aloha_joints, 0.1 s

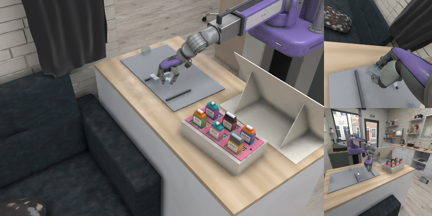R joints -5 86 104 -32 -65 62, 719 -24 967, 1 0 -100, 67 -75 1, 20, tips 15 29 122, 24 64 123, 7 65 123, -8 28 67, -17 31 60. Torso joints 709. Base. Camera 1454 959 1869, -44 -61 -65, -82 58 1
[-0.084, 1.499, 0.104, -0.564, -1.131, 1.077, 0.22, 0.015, 0.029, 0.122, 0.024, 0.064, 0.123, 0.007, 0.065, 0.123, -0.008, 0.028, 0.067, -0.017, 0.031, 0.060, 0.709, 0.000, 0.000, 0.000]

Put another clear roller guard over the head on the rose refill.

[-0.146, 1.545, 0.097, -0.539, -1.113, 1.014, 0.06, 0.016, 0.036, 0.120, 0.023, 0.060, 0.122, 0.007, 0.061, 0.122, -0.008, 0.028, 0.066, -0.016, 0.031, 0.061, 0.709, 0.000, 0.000, 0.000]
